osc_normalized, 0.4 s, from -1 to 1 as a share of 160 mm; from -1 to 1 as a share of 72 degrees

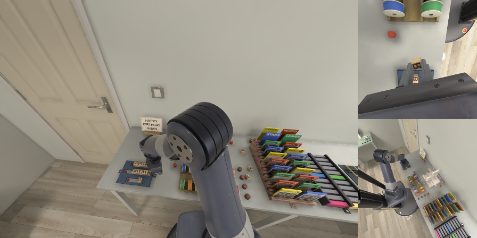R 327 296 95, 1 -9 -100, -96 -29 2, 21. Base. Camera 25 163 730, 76 7 -65, 10 -100 0

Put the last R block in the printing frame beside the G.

[-0.148, 0.575, -0.080, 0.044, -0.004, -0.171, 1.00, 0.000, 0.000, 0.000]
